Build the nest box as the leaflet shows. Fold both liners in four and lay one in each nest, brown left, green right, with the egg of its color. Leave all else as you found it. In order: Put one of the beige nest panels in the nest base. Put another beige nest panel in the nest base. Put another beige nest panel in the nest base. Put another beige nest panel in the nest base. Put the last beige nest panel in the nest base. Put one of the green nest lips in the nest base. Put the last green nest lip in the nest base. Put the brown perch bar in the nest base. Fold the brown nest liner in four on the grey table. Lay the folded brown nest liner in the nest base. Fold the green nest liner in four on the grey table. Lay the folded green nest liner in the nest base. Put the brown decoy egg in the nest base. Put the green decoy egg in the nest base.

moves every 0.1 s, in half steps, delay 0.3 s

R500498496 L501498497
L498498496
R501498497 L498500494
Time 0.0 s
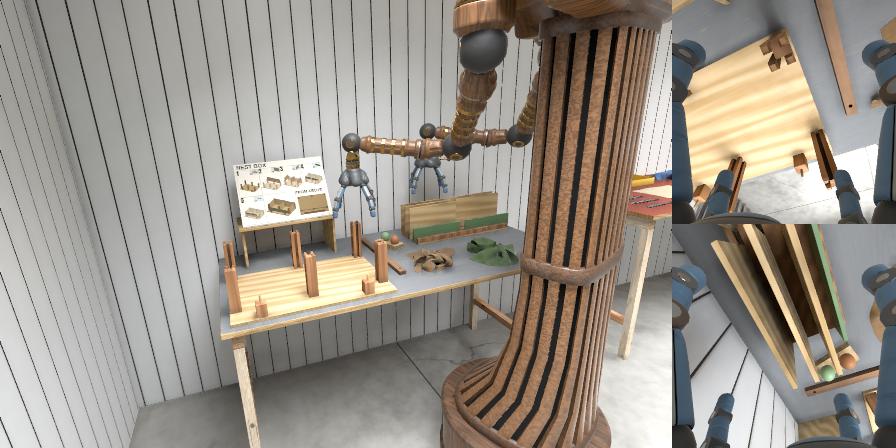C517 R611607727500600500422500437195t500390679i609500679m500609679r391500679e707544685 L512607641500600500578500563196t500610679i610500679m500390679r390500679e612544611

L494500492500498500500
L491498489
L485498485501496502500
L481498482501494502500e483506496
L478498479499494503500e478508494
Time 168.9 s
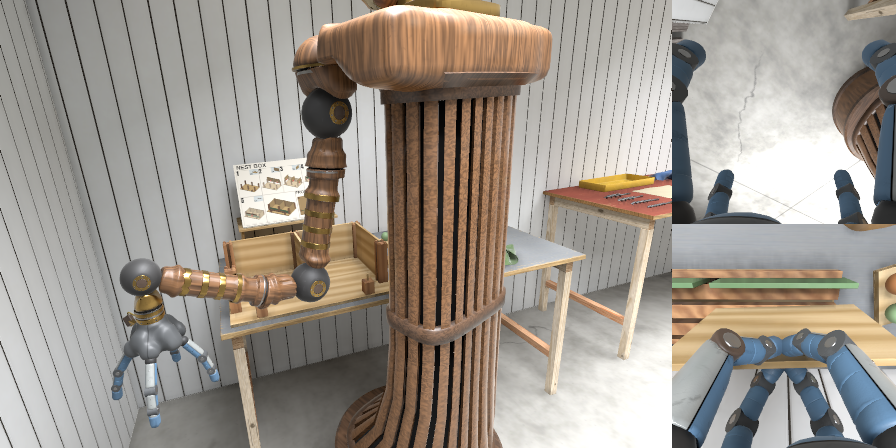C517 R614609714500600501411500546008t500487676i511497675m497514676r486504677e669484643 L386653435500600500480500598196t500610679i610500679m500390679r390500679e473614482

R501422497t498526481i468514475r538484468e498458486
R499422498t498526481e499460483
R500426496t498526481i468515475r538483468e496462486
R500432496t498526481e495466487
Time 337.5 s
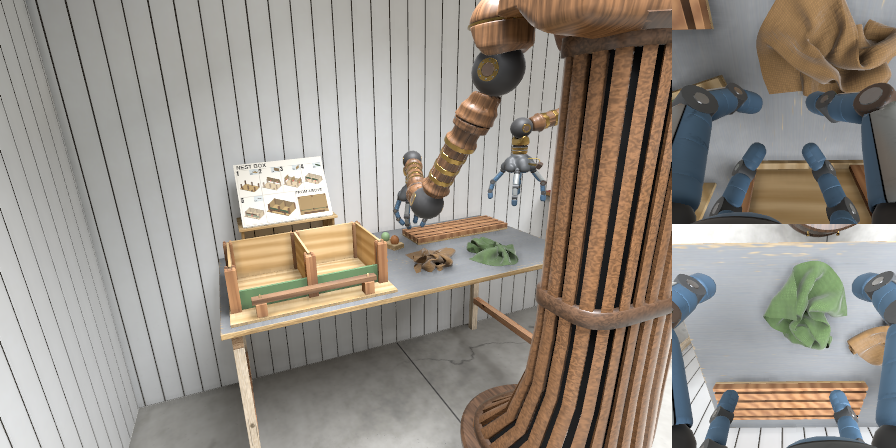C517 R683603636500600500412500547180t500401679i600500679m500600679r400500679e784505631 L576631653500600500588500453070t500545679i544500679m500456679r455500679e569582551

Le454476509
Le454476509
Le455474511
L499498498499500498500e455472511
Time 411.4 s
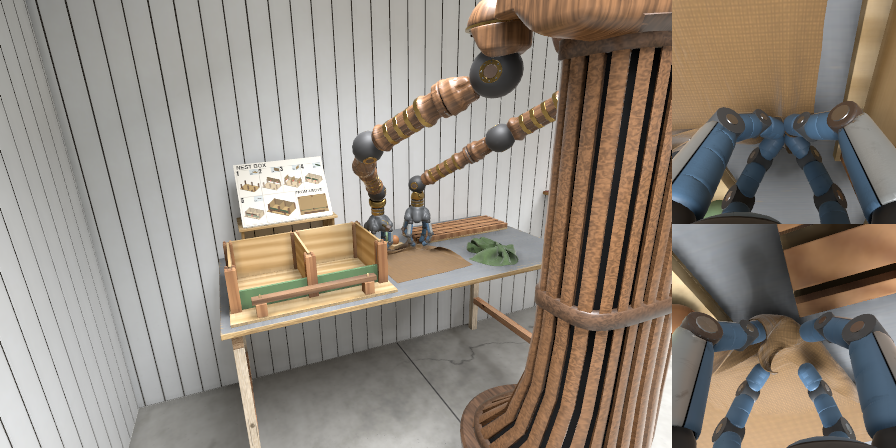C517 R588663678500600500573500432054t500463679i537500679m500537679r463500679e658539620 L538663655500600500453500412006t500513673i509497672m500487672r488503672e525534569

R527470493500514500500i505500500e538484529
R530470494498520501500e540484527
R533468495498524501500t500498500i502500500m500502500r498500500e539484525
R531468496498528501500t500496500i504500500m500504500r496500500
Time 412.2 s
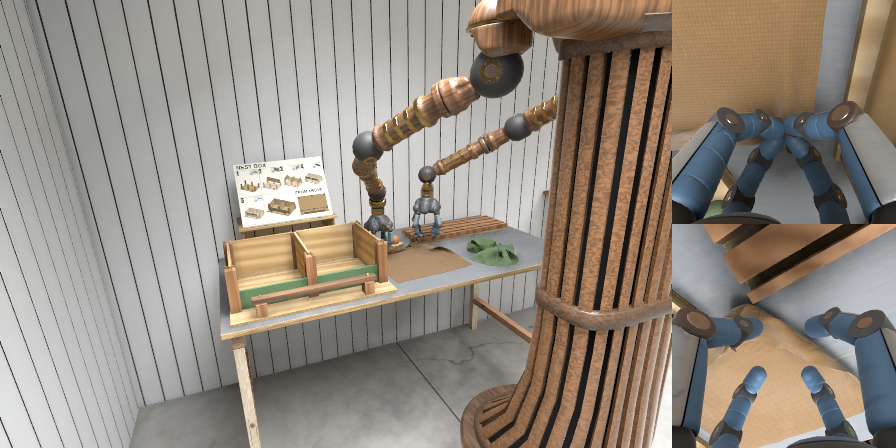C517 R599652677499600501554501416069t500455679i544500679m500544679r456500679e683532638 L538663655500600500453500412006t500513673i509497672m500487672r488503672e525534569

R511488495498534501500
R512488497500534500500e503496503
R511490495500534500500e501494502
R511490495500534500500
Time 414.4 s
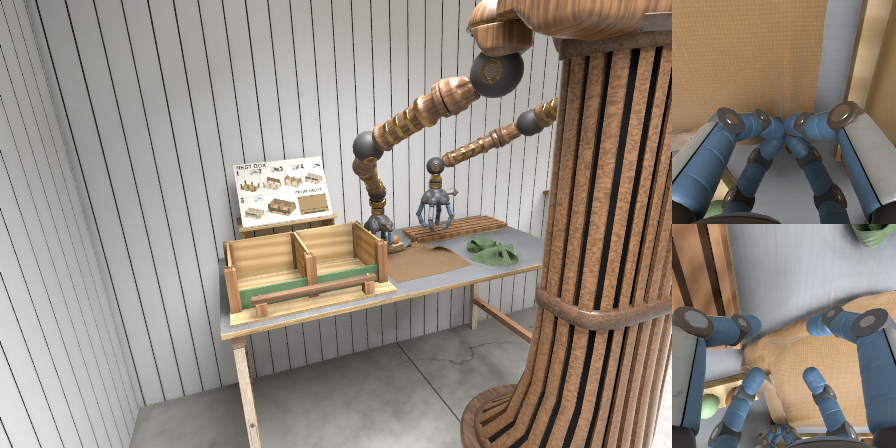C517 R607643675500600500453500412071t500454679i546500679m500546679r454500679e698528644 L538663655500600500453500412006t500513673i509497672m500487672r488503672e525534569

Lt500520506i523503507m500480506r479497506
Lt500521506i526501508m501477507r476498507
Li519500506r480499506
Lt500504501m500492502r492500502
Lm500498500r499500500
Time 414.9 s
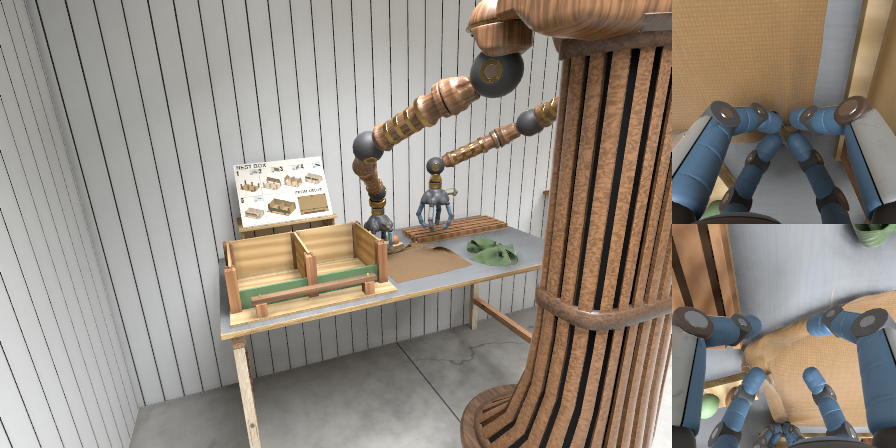C517 R607643675500600500453500412071t500454679i546500679m500546679r454500679e698528644 L538663655500600500453500412030t500527677i522500675m500477676r477500675e525534569

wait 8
R503498497 L503496497t500502500i503500500m500498500r498500500
R504498494 L504494498
R507498486 L506486498t500502500
R510500478 L507478497
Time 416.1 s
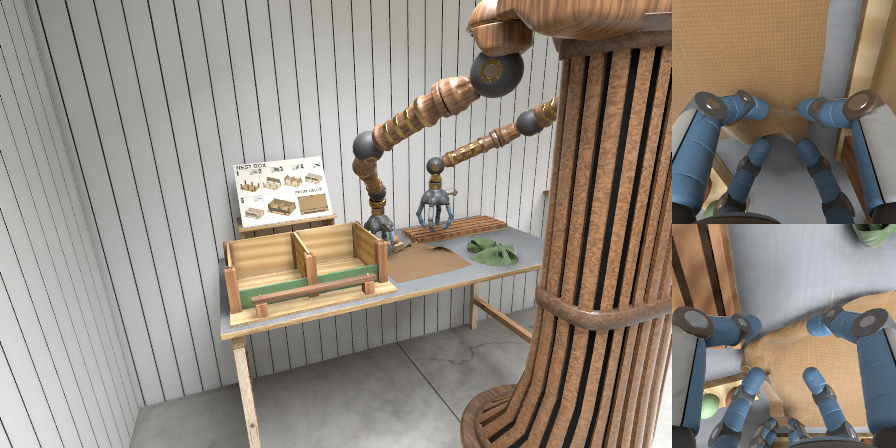C517 R607643675500600500453500412071t500454679i546500679m500546679r454500679e698528644 L538663655500600500453500412051t500535679i535500679m500465679r465500679e525534569

R513502469 L508472494
R516502461e514502503 L511468491t500503500i502500500m500497500r498500500e490482502
R518502455e516500502 L512468482t500508500i508500500m500492500r492500500e485478495
R519502453e518504501 L516470471t500508500m500492500r492500500
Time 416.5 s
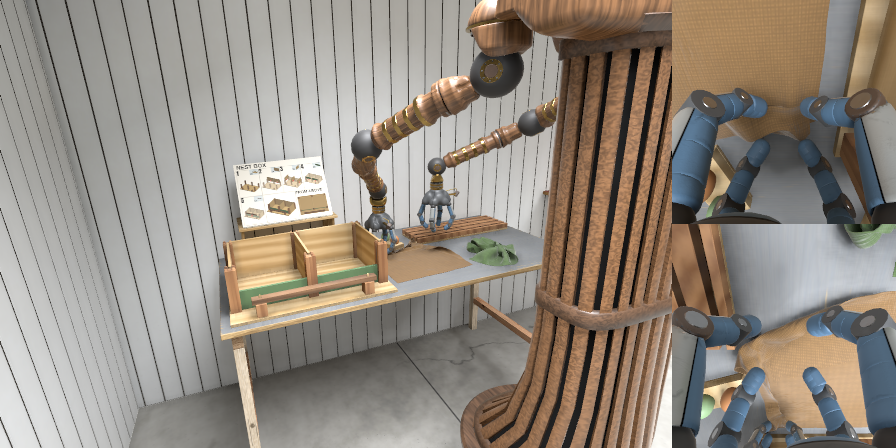C517 R609643672500600500453500412071t500454679i546500679m500546679r454500679e700529644 L539661655500600500453500412055t500537679i537500679m500463679r463500679e524533568

R520504450e517508499 L520470459500500500500
R521506452e517506499 L521472448r497500500
R518506451 L519474442
R518508451 L523480440
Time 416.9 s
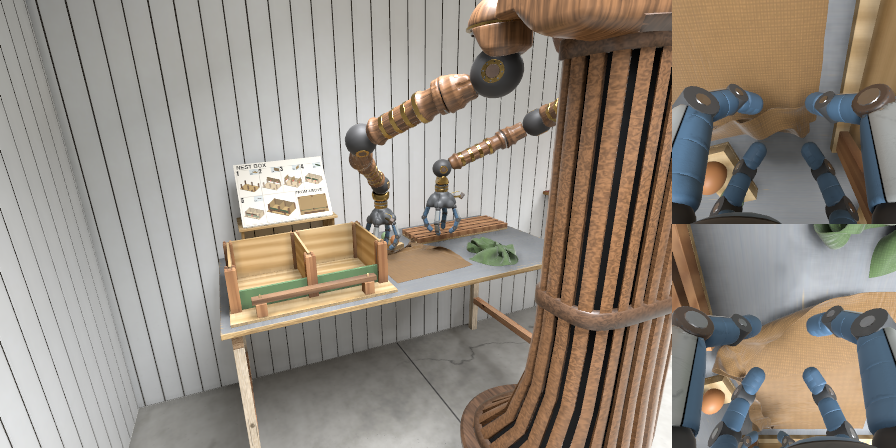C517 R612644662500600501453500412071t500454679i546500679m500546679r454500679e705528645 L542654650500600500453500412069t500545679i544500679m500456679r456500679e519528566

R519510453 L523484440
R520512455 L520490439e481490471
R519512453 L518496436e483494470
R519512453 L518502436e485500469
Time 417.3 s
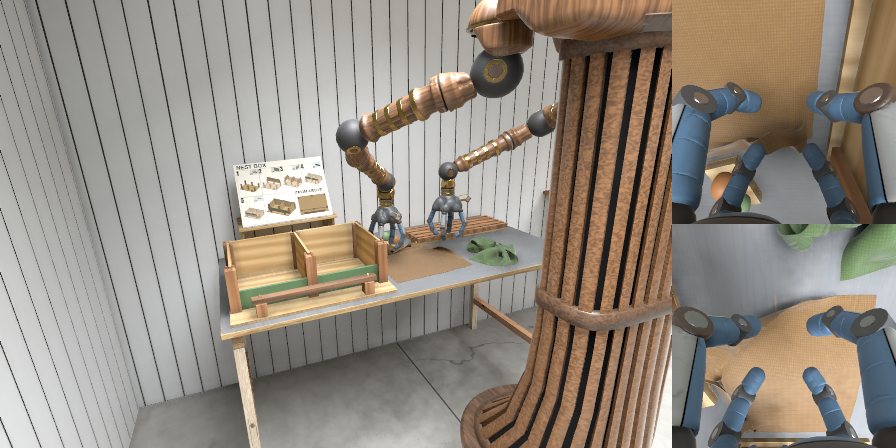C517 R616646651500600500453500412071t500454679i546500679m500546679r454500679e710530645 L546649638500600501453500412072t500546679i545500679m500455679r454500679e511524557

R519512453 L518504436e487502469
R518514455 L518504436e487502469
R518516460 L518504436
R515516463 L519506438
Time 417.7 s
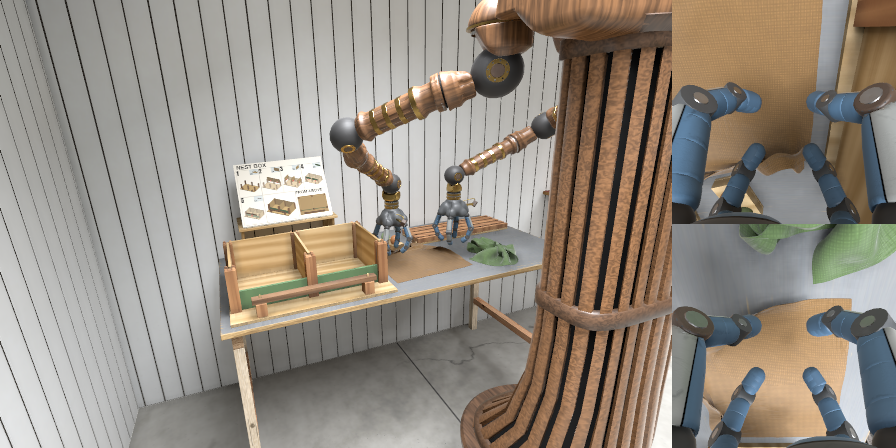C517 R619649642500600500453500412071t500454679i546500679m500546679r454500679e714532644 L550649624500600501453500412072t500546679i545500679m500455679r454500679e506522549

R513518469 L515510444
R512520471 L514516451
R510520476 L513520458
R509518481e494508496 L509524464e502514488
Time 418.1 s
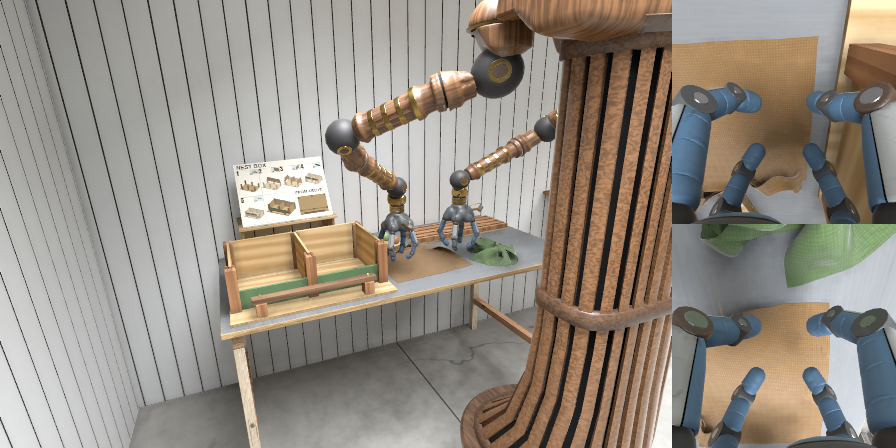C517 R623653632500600500453500412071t500454679i546500679m500546679r454500679e716536642 L554651609500600500453500412072t500546679i545500679m500455679r454500679e503523538

R509516485 L507522471e504512494
R508510488 L506518478e505512496
R505504491 L505512485
R502502495 L505504491
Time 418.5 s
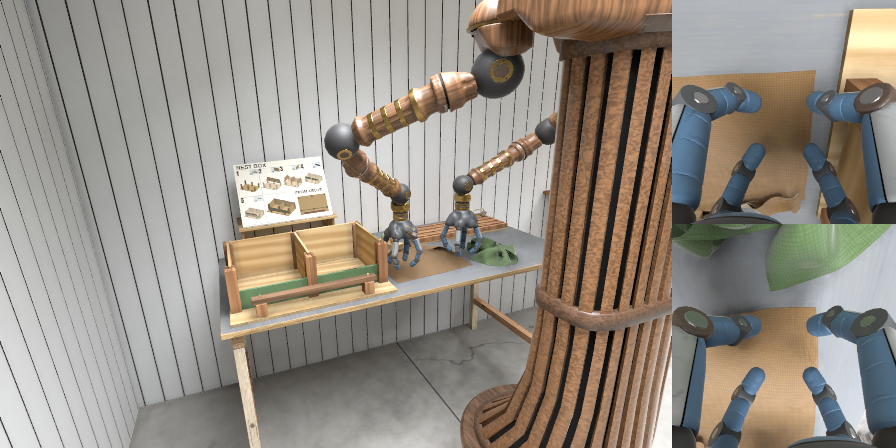C517 R624657628500600500453500412071t500454679i546500679m500546679r454500679e716538641 L555656602500600500453500412072t500546679i545500679m500455679r454500679e502525535

hold
hold
hold
L502500499
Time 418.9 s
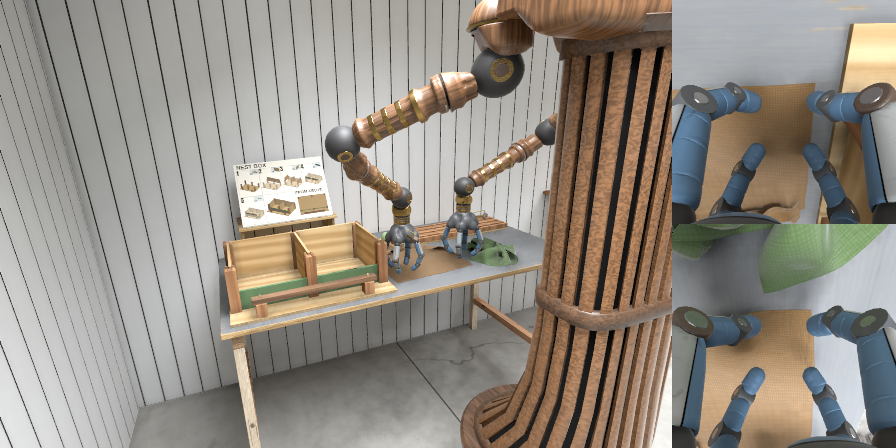C517 R625658627500600500453500412071t500454679i546500679m500546679r454500679e716539641 L556658599500600500453500412072t500546679i545500679m500455679r454500679e503527533

R504502498 L502502499
R504508498 L501506497
R501512497 L501512497
R501516497 L499518498
R501520497 L498520496
R502522499 L498522496
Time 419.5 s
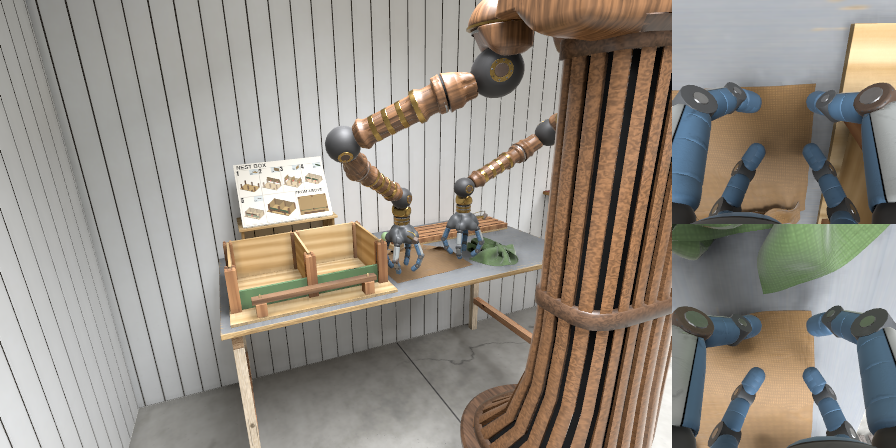C517 R625659627500600500453500412071t500454679i546500679m500546679r454500679e716539641 L556659599500600500453500412072t500546679i545500679m500455679r454500679e503527533

R502522499 L498522496
R503520497 L501518497
R503514497 L501514497
R502508499 L501508497
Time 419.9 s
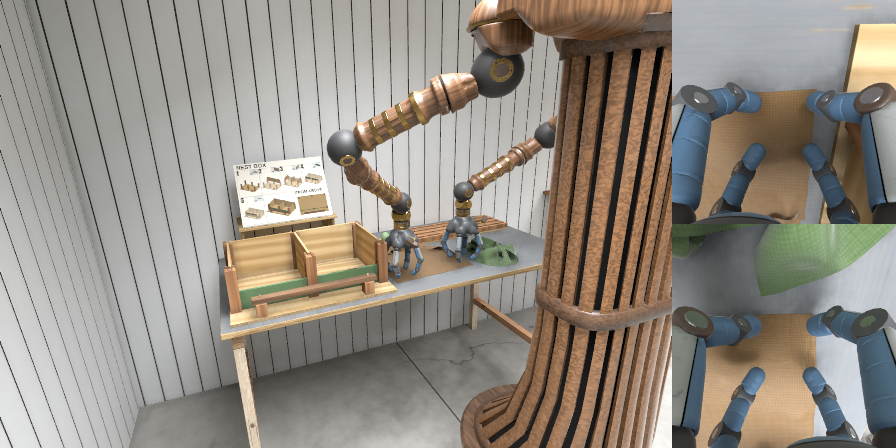C517 R624664627500600500453500412071t500454679i546500679m500546679r454500679e715542639 L555664599500600500453500412072t500546679i545500679m500455679r454500679e504530533

hold
hold
L502498499
hold
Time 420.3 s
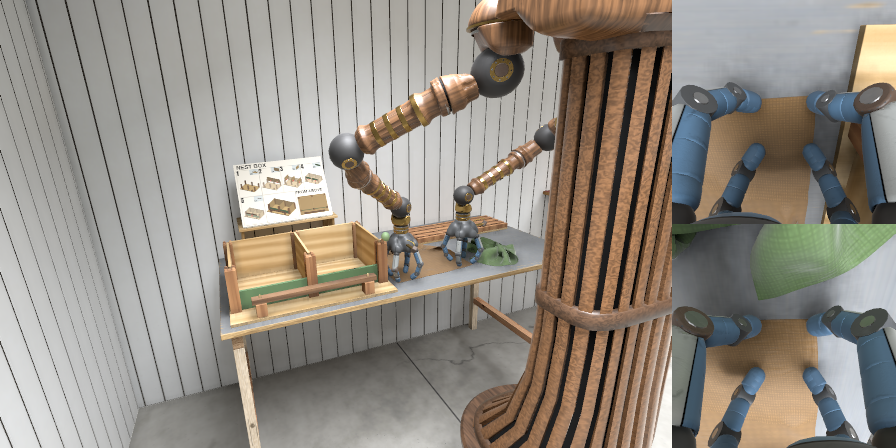C517 R624667627500600500453500412071t500454679i546500679m500546679r454500679e714544638 L555667599500600500453500412072t500546679i545500679m500455679r454500679e505533533

hold
R502500499 L502500499
R502502499 L502502499
R503502497
R503502497 L502500499
R502502499 L502502499i501500500
R502502499
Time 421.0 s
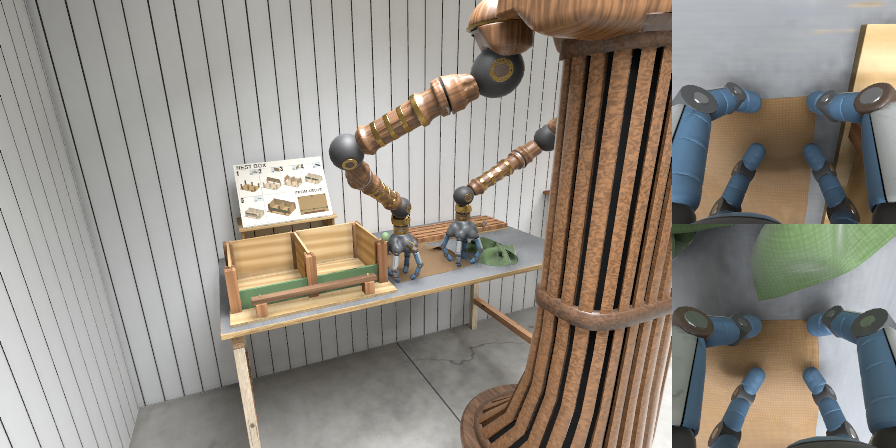C517 R624668627500600500453500412071t500454679i546500679m500546679r454500679e714544638 L555668599500600500453500412072t500546679i545500679m500455679r454500679e505533533

R502502499 L502502499
R502504499 L504504498
Li501501500
Rm500500499
Ri500501500
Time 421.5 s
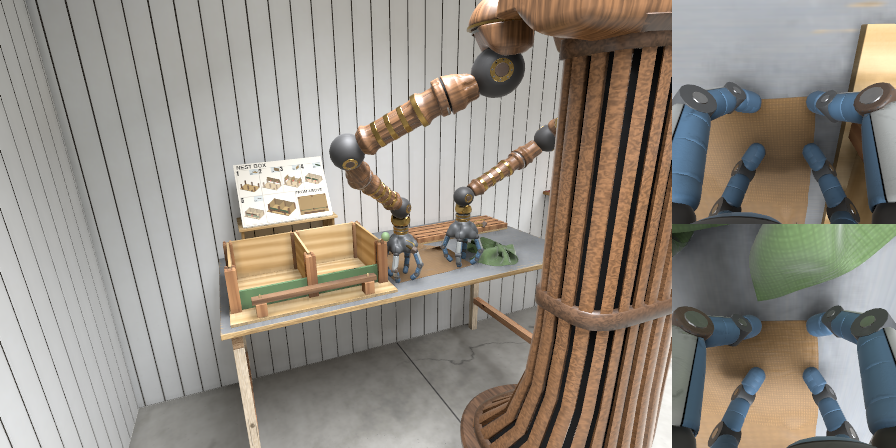C517 R624668627500600500453500412071t500454679i546500679m500546679r455500679e714545638 L555668599500600500453500412072t500546679i545500679m500455679r454500679e506533533

Lm500499500
hold
Lt500501500i501500501
Rt500499500
R502504499
hold
Rm500500501r499500501 Lm500499501
hold
Rt500503499i495500499m500496499r504500499 L501504497t500497499i496500499m500505499r505500499
Rt500512496i482500494m500483494r517500494 Lt500488496i484500494m500516494r517500494
R504506498t500520492i472500488m500472488r528500488 Lt500481493i473500489m500527489r527500489
Rt500517494i476500490m500476490r525500490 Lt500484494i476500490m500523490r524500490
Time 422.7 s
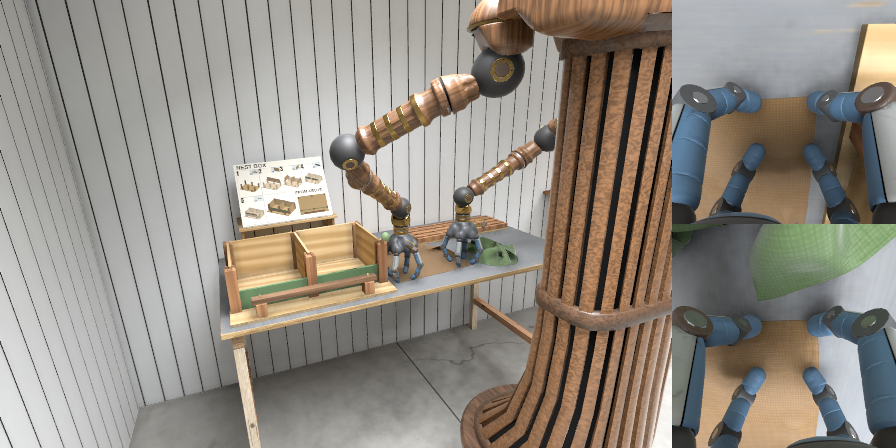C517 R624668627500600500453500412071t500454679i546500679m500545679r455500679e714545637 L555668599500600500453500412072t500546679i545500679m500455679r454500679e506533533

Rt500506499i492500498m500492498r509500498 Lt500510504i513500505m500486505r486500505
R501500497t500498503i504500504m500505504r496500504 L504500498i522500509m500478509r478500509
R504498498t500497504i507500506m500507506r493500506 L502498499
Rt500499502i503500503m500504503r496500503 Lt500509504i509500503
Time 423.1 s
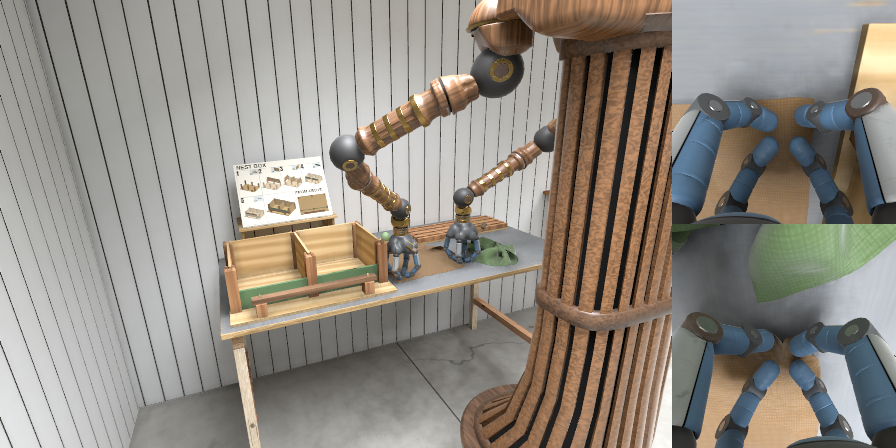C517 R624669627500600500453500412026t500474672i519500668m500519668r481500668e714545637 L554669599500600500453500412030t500528672i521500669m500479669r480500669e506534533

Rt500501501i500500501m500499501r500500501 L501502497t500507503i506500502m500494502r494500502
Rt500503500i497500500m500497500r503500500 Lt500507502i506500502m500494502r494500502
Lt500508502i507500502r494500502
Rt500501501i500500501m500500501r500500501 Li504500501m500495502r493500502
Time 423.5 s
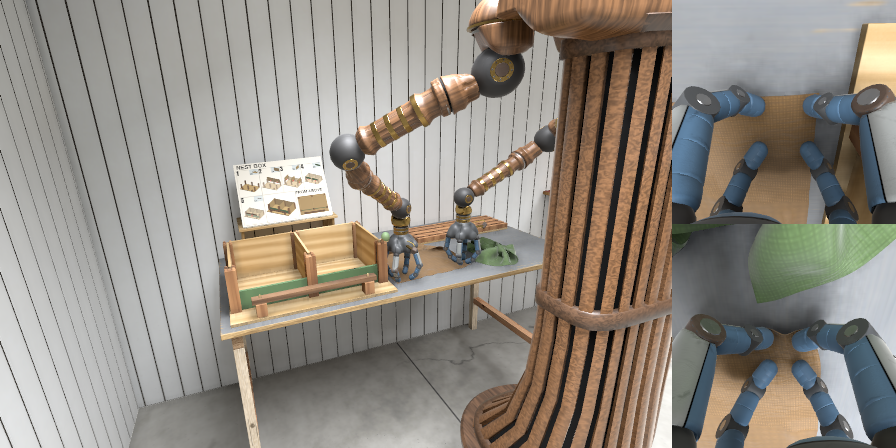C517 R625669627500600500453500412034t500471675i525500674m500526674r476500674e714545637 L555668599500600500453500412062t500541678i541500678m500459678r460500678e506533533

Ri502500502m500502502r498500502 Lt500507502m500494502
Rt500498501i503500502m500503502r497500502 Li503500501r492500502
Rt500498502i503500502m500503502r497500502 Lr496500501
Rt500497502i503500502m500504502r497500502 Lm500494502
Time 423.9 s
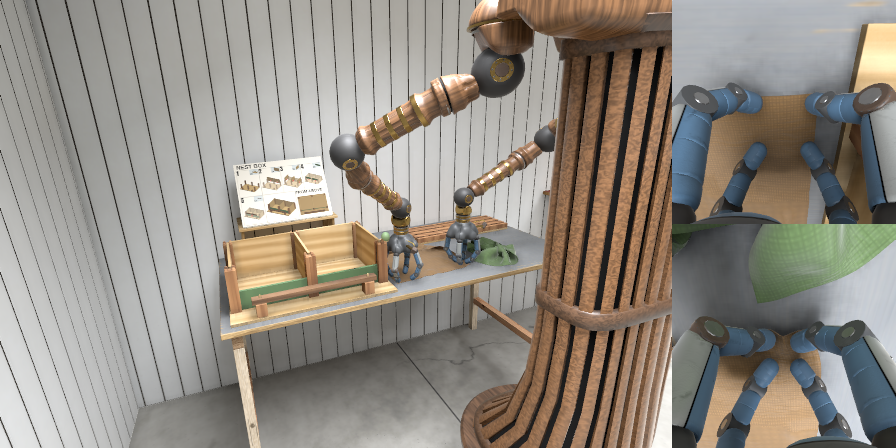C517 R625669627500600500453500412030t500474676i523500674m500524674r477500674e714545637 L555668599500600500453500412067t500544678i544500679m500457678r457500679e506533533

R502502499i504500502r497500502
Rt500496502i505500502m500505502r496500502 Lt500505502
R502504499t500494502i507500502m500506502r494500501 Lm500494502r498500501
Rt500493502i508500502m500507502r493500501
R502506499t500493502m500507503r493499502 Li502500501m500494502
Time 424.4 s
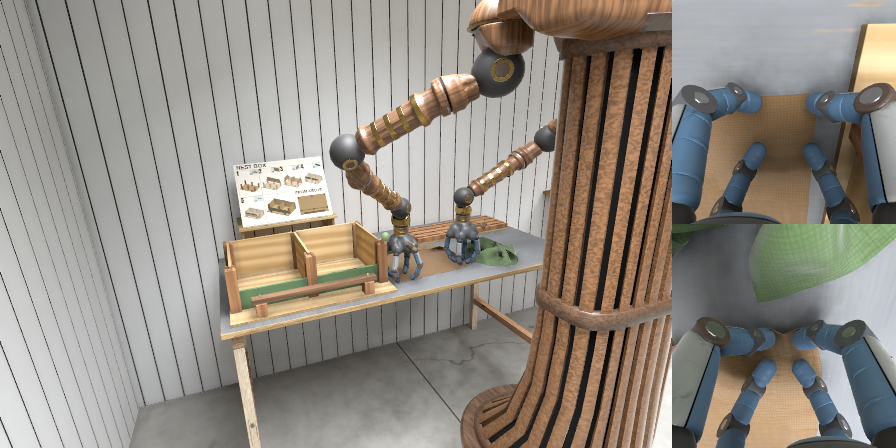C517 R624669627500600500453500412033t500473677i526500676m500526676r474500677e714545637 L555668599500600500453500412068t500545679i545500679m500457679r454500679e506533533

Rt500494502i507499503m499507503r493499502 Lr499500500
Rt500494502i508499503m499508503
R504504498t500494502i508499503m500509503r492499502 Lm500493502
Rt500494503i508499504m500510504r492499503 Lr500499501
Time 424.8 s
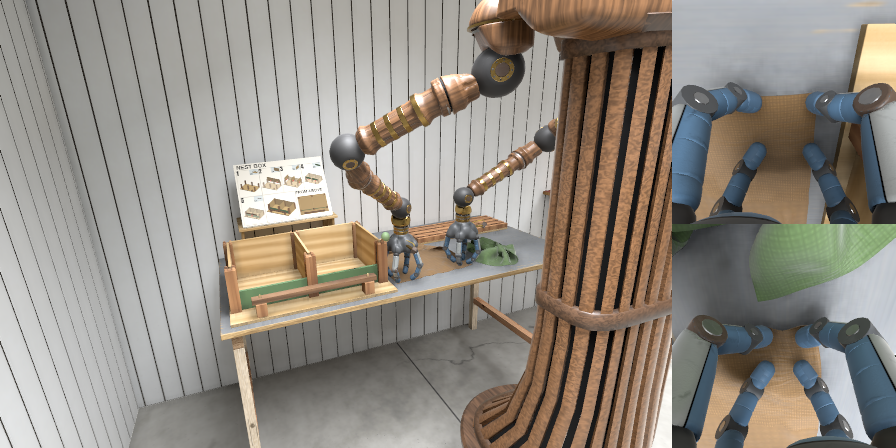C517 R624669627500600500453500412039t500470677i530501677m500529677r471501677e714545637 L555668599500600500453500412069t500545679i545500679m500456679r454500679e506533533

Ri508499504 Lr500499500
Rm500509503r497500501 Li501500501
Ri508499503m500509503r498500501
hold
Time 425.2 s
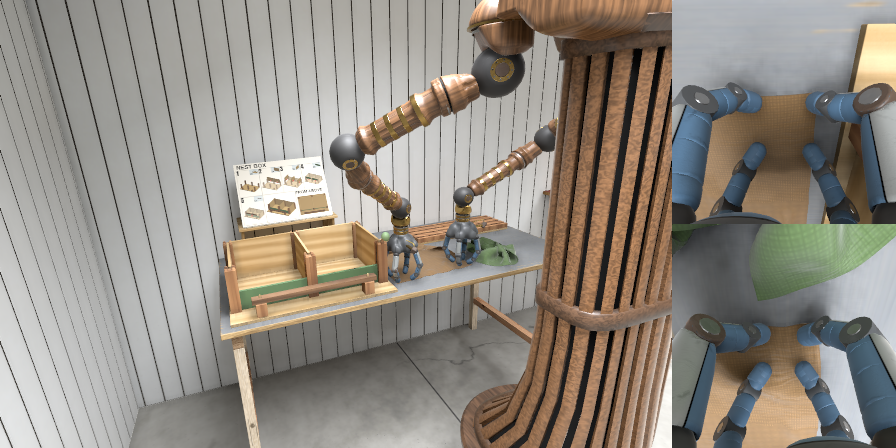C517 R624668627500600500453500412046t500466679i532501678m500532678r465500679e714545637 L555668599500600500453500412069t500545679i545500679m500456679r455500679e506533533

Ri509498503r499500501 Lt500504501i502500500r501500500
R504506498t500496501
Ri509498503m499508503r500500501
Ri509498503 Lm500493501
hold
R506506498t500498501 Li501500500
Rr500499500 Lr500501500
Lm499495502
Ri505499502 Lt500503502m499496502
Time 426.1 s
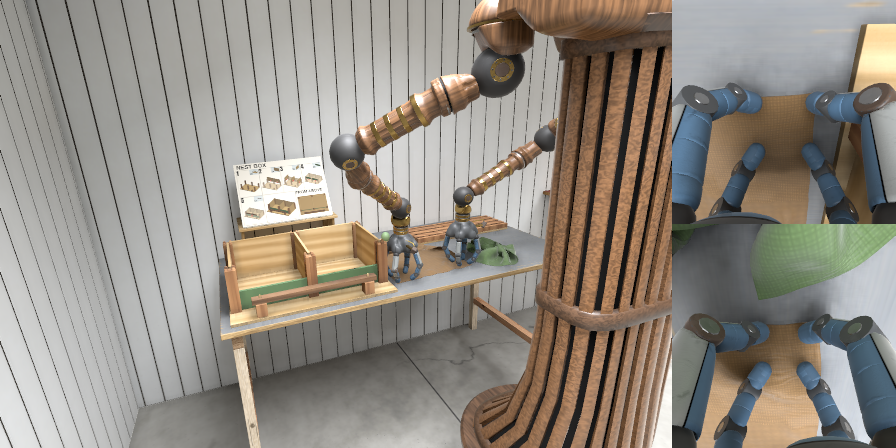C517 R624668627499600500453500412050t500465679i535500679m500534679r465500680e714545637 L555668599500600500453500412071t500545679i544500679m500454679r456499679e506533533

Rt500501500i500499500m500501501r503500499
Rt500511496i485500494m500487495r515501494
R504504498t500519491i474500487m500475488r526501487 Lt500503501
Rt500520490i471501485m500471485r528500485 Li499500500m499497501
R502502499t500493504i509501505m500509505r489500505
Ri519500510
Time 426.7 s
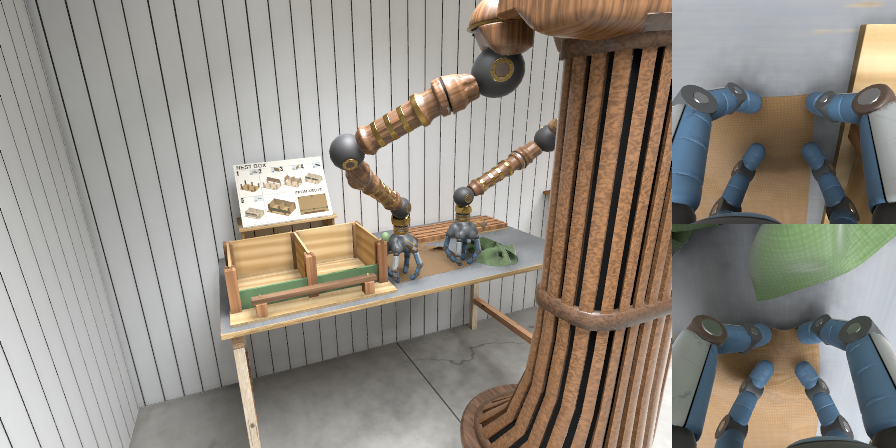C517 R624668627500600500453500412036t500472677i528499677m500528677r474500676e714545637 L555668599500600500453500412071t500544679i545500679m500454679r456500679e506533533

R502502499t500489506i516500509m500516509r482501509 Lt500503500m499497501
R502504499t500493504m500507503r494500503
Rt500498502i500500501m500502502r500500501 Lm499498501
Rt500504499i492500496m500493497r509500496
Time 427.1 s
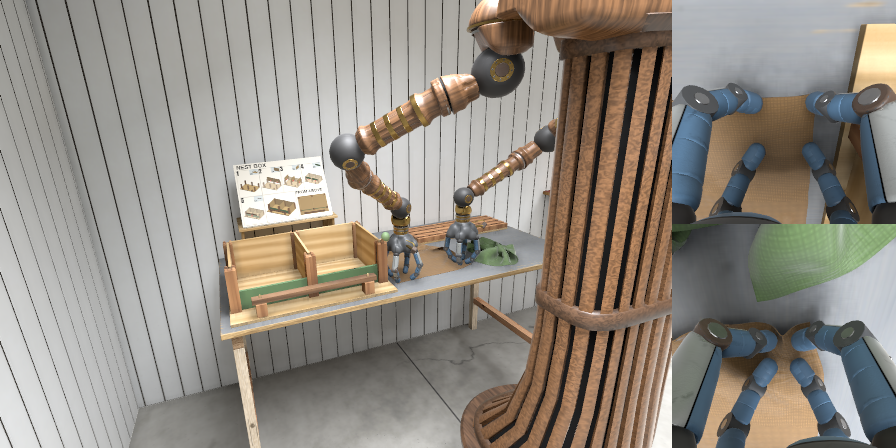C517 R624668627500600500453500412031t500474677i528500677m500525677r472500677e714545637 L555668599500600500453500412071t500544679i544500679m500455679r456500679e506533533

R504506500t500514493i477500488m500478488r523500488 Lr500499500
R504504498t500520488i469500481m500470481r531500481 Lt500502501m499498501
Rt500519488i472500481m500472481r528500481 Li501500500
R502500499t500513492i480500487m499481487r519501487
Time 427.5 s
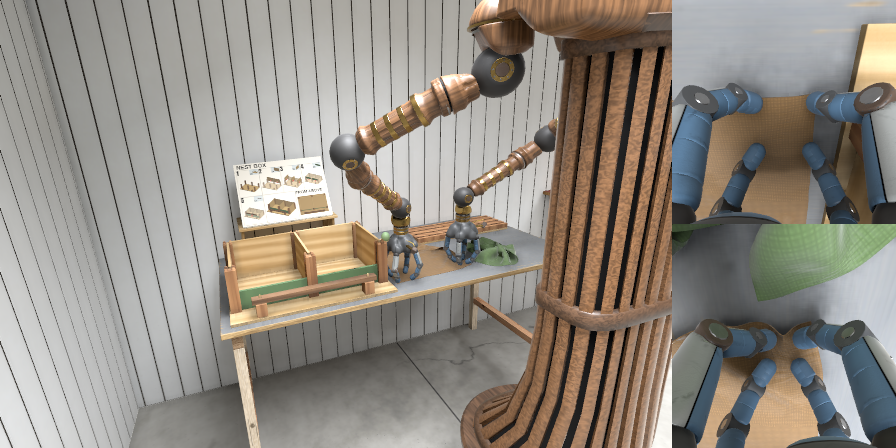C517 R624669627500600500453500412025t500477676i523500676m500522676r477500676e714545637 L555668599500600500452500412071t500545679i544500679m500455679r456501679e506533533

R502502499t500512494i482500489m499483490r516502490 Lm499498501
Rt500510495i484500490m499485491r515502491 Lt500501501m499499501
R502504499t500509495i486500491m499486492r513501492
Rt500506497i490500495m499491495r508501496
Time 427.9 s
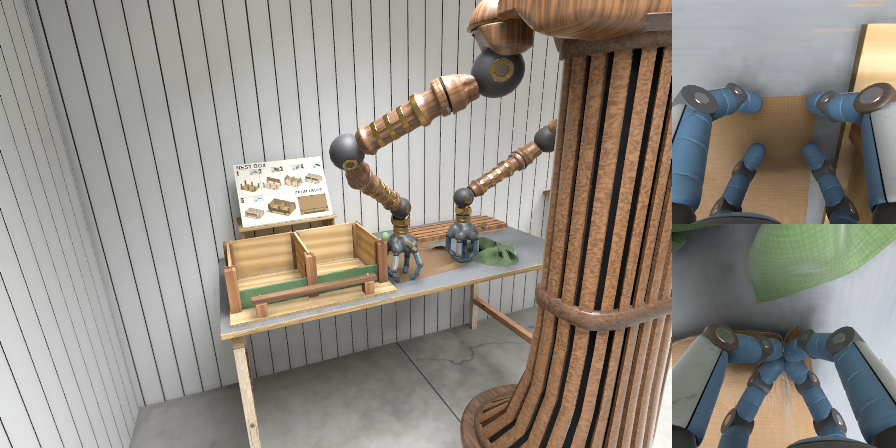C517 R624669627500600500453500412003t500487672i511500670m501509670r490499669e714545637 L555668599500600500453500412071t500545679i544500679m500455679r456500679e505533533

Rt500508496i487500493m499487493r511501494
Rt500509495i485500491m499486491r513501492
Rt500515491i478499485m500478485r520501486
Rt500518488i474500480m500474480r524501481
Rt500519488i473500480r525501481 Lm499500501
Rt500519487i473500479m499473479
Lt500501500
Ri472499479r525501480
R504502498
Lt500500501
hold
R502504499
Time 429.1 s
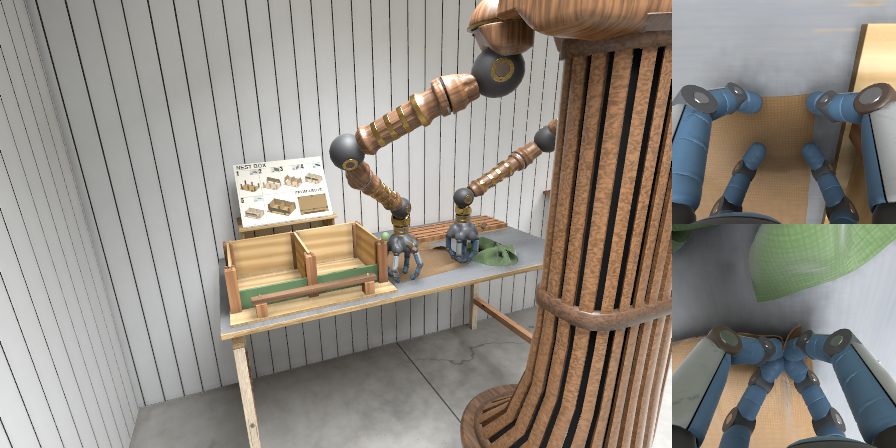C517 R624669627500600500453500412002t500488673i511501672m501509671r491499671e714545637 L555668599500600500453500412070t500545679i544500679m500456679r456500679e505533533

Rr526502480
Lm500500499
Lt500500499
Rt500519487
hold
Lt500500501i500500501m500500501
hold
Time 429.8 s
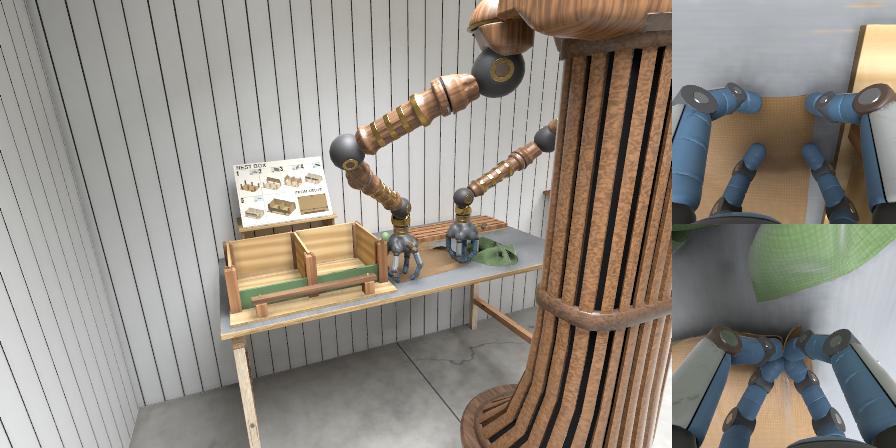C517 R624669627500600500453500412002t500488673i511500672m501509671r491499671e714545637 L555668599500600500453500412069t500544679i545500679m500456678r456500679e506533533

Rm499472478 Li499500501
Ri472499478
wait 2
Lt500498500i497500500m500501500r502500500
Lt500491497i488500496m500511496r511500496
Lt500485494i479500492m500521492r521500492
Lt500485494i478500491m500522491r521500491
Lt500507503i508500503m500492504r492500504
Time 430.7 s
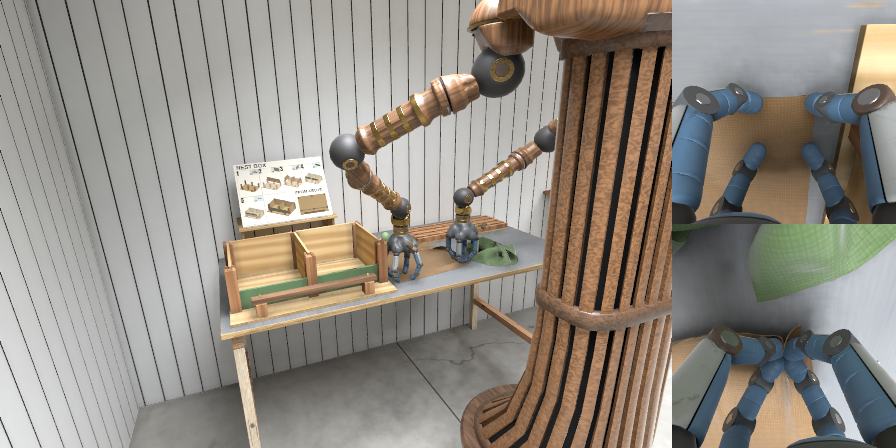C517 R624669627500600500453500412002t500488673i511501672m501509672r491499671e714545637 L555668599500600500453500412067t500543679i543500679m500457679r457500679e506533533

R504504498 L502500499
R502498499 L502498499i516500506r485500506
Lt500508503i509500503m500491503r492500502
Rt500519486 Lt500506502i508500502m500493502r493500502
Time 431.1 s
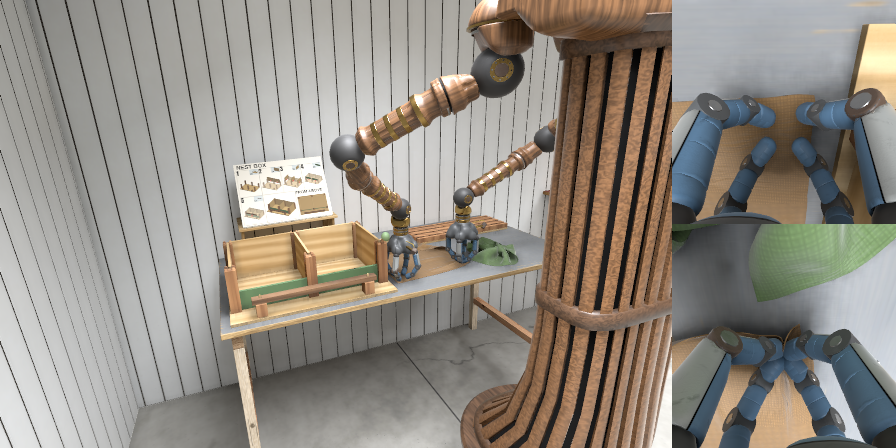C517 R624669627500600500453500412002t500488673i511501672m501509672r491499671e714545637 L555669599500600500453500412045t500533675i531500675m500469675r468500676e506534533

Lm500492502r493501502
Li505500502m500492502r493501502
Lt500502501i502500501m500497502r496500502
Lt500497499i497500499m500503500r502500500
Lt500485494i479500491m500521492r522500491
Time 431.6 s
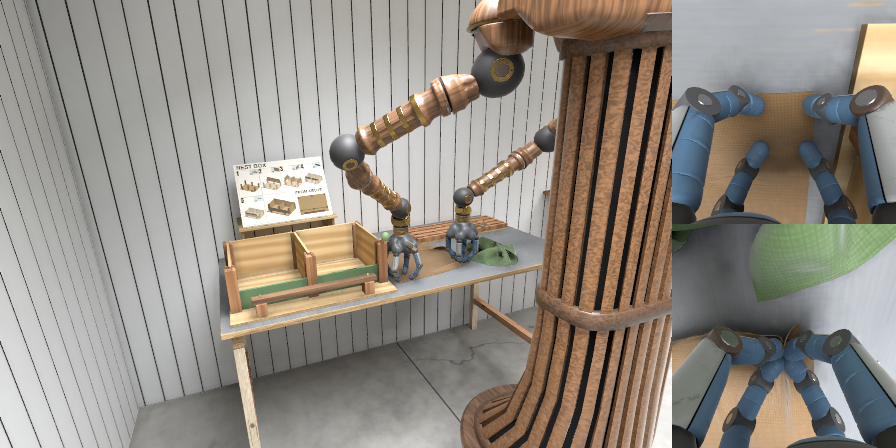C517 R624669627500600500453500412001t500488673i511500672m501509672r491499671e714545637 L555668599500600500453500412061t500541679i542500678m500460678r462500678e506533533

L501506497t500473487i463500481m500536481r537500480
Lt500475488i465500481m500535480r535500480
L504500498t500512506i516500508m500483508r482500508
L504500498t500522511r471499515
R502498499 L502498499
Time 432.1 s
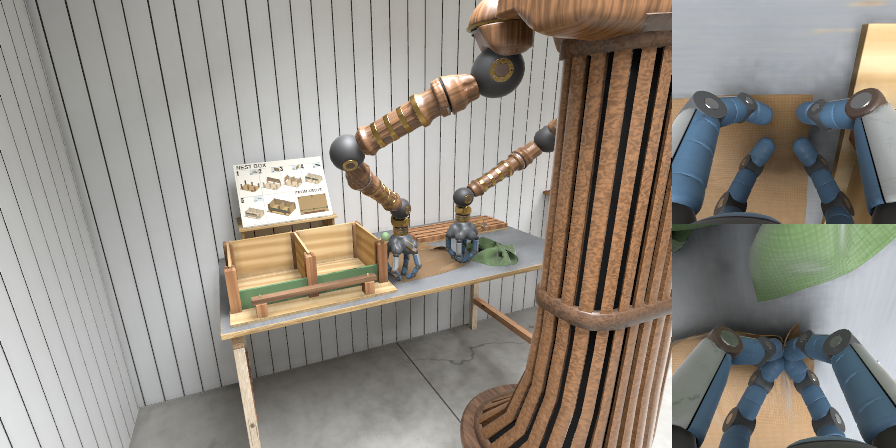C517 R624669627500600500453500412001t500488673i511500672m501509672r491499671e714545637 L554669599500600500453500412015t500520670i515500666m500486666r487500666e506534533

Lt500511505m500488505
L501502497t500509504i509500504m500491503r493499503
Lt500509504i508500504m500491503r493499503
Lt500510504i509500504m500491503r492499503
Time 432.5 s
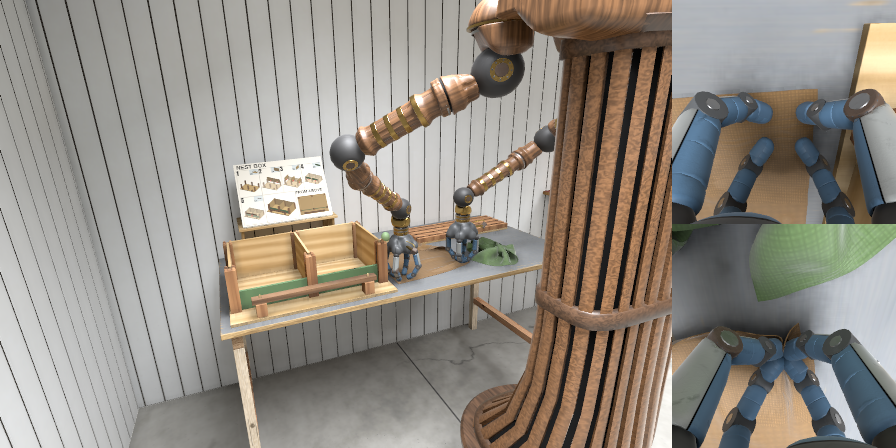C517 R624669627500600500453500412001t500488673i511500672m501509672r491498671e714545637 L555669599500600500453500412045t500532676i532500676m500468676r467500677e506534533

Lt500510503i509499503r492499503
Lt500501502i501499502m500502501r501500501
Lt500492497i489499496m500513495r513500495
Lt500481491i473499487m500529486r529500486
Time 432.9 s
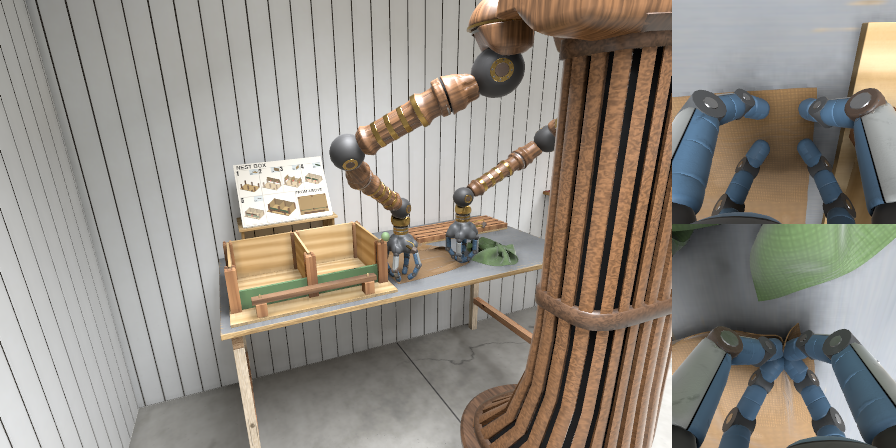C517 R624669627500600500453500412001t500488673i511500672m501509672r491498671e714545637 L555668599500600500453500412055t500535678i535501678m500461679r463500679e506533533

Lt500474486i464500479m500536479r536500479
L502500499t500480490i472500483m500527484r527500484
L502498499t500515509i521500512m500480512r479500512
L504500498t500518511i520499513m500480513r479498514
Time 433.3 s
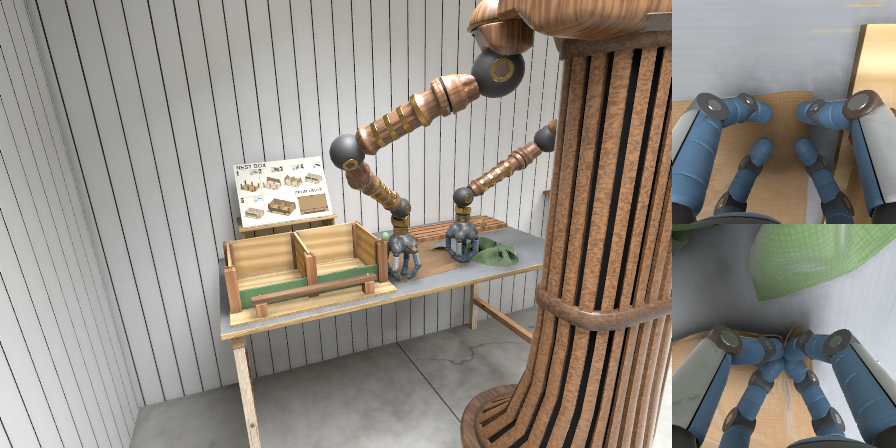C517 R624669627500600500453500412001t500488673i511500672m501509672r491498671e714545637 L554669599500600500453500412034t500527675i524500674m500474674r475500674e506534533

L504502498t500514508i520499511r480499511
L501504497t500506503i505500503m500495503r494500503
Lt500495498i491500496m500510496r509500496
Lt500487494i480500490m500522489r520500490
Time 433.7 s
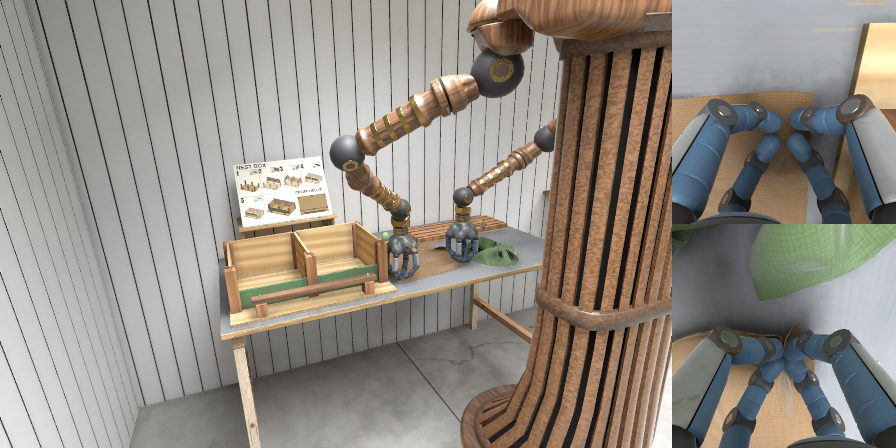C517 R624669627500600500453500412001t500488673i511500672m501509672r491498671e714545637 L555669599500600500453500412028t500524675i523500675m500477675r478500675e506534533

Lt500486493i478500488m500523487r522500488
Lt500485492i478500486m500522486r522500487
Lt500512508i517499510m500484510r483499510
L503500497t500511508i516499510m500485510r484498510
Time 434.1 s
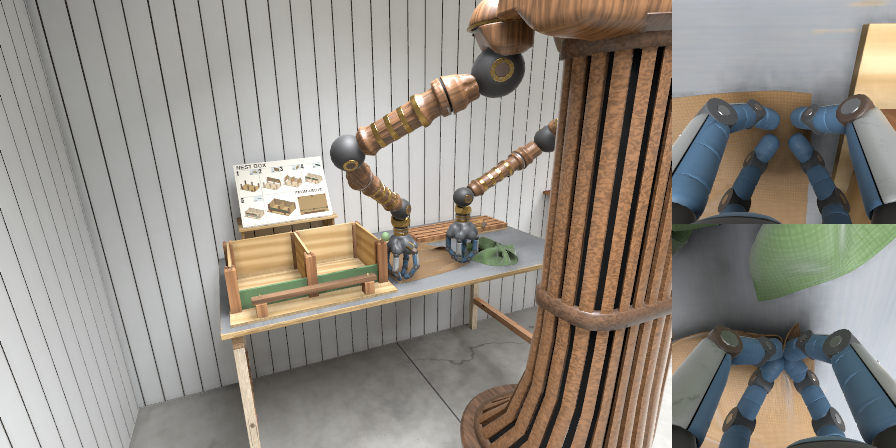C517 R624669627500600500453500412001t500488673i511500672m501509672r491498671e714545637 L554669599500600500453500412018t500520674i516500672m500483673r484500672e506534533

L501504497t500509505i509499506m500491506r491499506
L501508497t500496498i489500495m500510495r510500495
L501508497t500486492i476500485m500523485r524500485
L501506497t500480487i469500477m500531477r531500477
